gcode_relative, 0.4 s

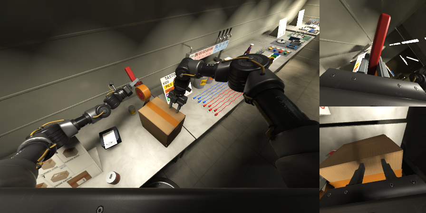R 570 -93 232, -15 14 -98, -68 -73 0, 48. L 724 163 345, 79 -59 14, -54 -57 62, 22. Base. Head 0 50. Camera 125 1 786, 64 0 -77, 0 -100 0

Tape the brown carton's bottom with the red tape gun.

T2 G91 G1 X-10.2 Y-10.5 Z-2.9 A0.7 B-0.9 C0.2 S0.0
